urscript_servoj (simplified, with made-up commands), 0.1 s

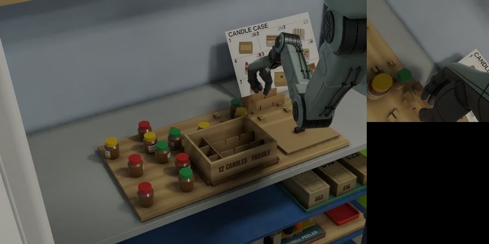R joints 40 28 77 16 -71 -40, 633 -391 955, -1 -16 -99, 100 -6 0, 16, tips 19 38 148, 30 74 150, 8 74 149, -13 48 80. Torso joints 754. Base. Camera -394 895 1860, 64 -55 -54, -68 -74 -5
servoj([0.7028, 0.4924, 1.3520, 0.2739, -1.2358, -0.7029])
rq_move(219)
set_thumb([0.019, 0.038, 0.148])
set_index([0.030, 0.074, 0.150])
set_middle([0.008, 0.074, 0.149])
set_ring([-0.013, 0.048, 0.080])
set_torso([0.754])
set_base([0.000, 0.000, 0.0000])

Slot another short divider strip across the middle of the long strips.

servoj([0.7080, 0.5555, 1.2206, 0.1792, -1.1324, -0.5673])
set_ring([-0.013, 0.048, 0.079])
set_base([0.000, 0.000, -0.0001])
